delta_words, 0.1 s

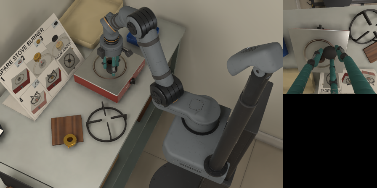R -78 1460 1108, -1 100 0, 26 1 -97, 50. Base. Camera 1608, 3 83 55, 100 -4 0

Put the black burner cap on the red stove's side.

R right 9 down 6 near 44 tipaway 0 close 13 B500500500
